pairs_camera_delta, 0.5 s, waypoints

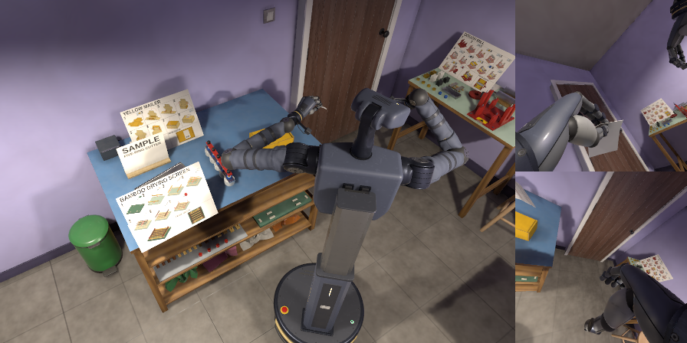R 647 -252 1734, 0 67 74, 0 -74 67, 80, tips 15 -1 125, 21 95 126, 4 94 125, -13 95 122, -28 95 107. L 301 -325 1817, 62 -15 77, -33 84 42, 0, tips 15 -40 123, 21 -51 125, 5 -52 124, -12 -49 121, -28 -49 109. Base. Camera 2397, 0 -67 -74

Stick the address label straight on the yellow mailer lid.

R: position x=+0 y=+0 z=-2 rotation rx=+0.3 ry=+0.2 rz=-0.1 grip=-1 thumb thumb_x=+0 thumb_y=+0 thumb_z=+0 index index_x=+0 index_y=+0 index_z=+0 ring ring_x=+0 ring_y=+0 ring_z=+0 little little_x=+0 little_y=+0 little_z=+0 | L: position x=+0 y=+0 z=-1 rotation rx=+0.1 ry=-0.1 rz=-0.3 grip=+1 thumb thumb_x=+3 thumb_y=-9 thumb_z=-3 index index_x=-1 index_y=+6 index_z=-2 middle middle_x=+0 middle_y=+3 middle_z=-2 ring ring_x=+0 ring_y=-1 ring_z=+0 little little_x=+0 little_y=+0 little_z=+0 | base forward=+111 left=+15 turn_left=+16.3
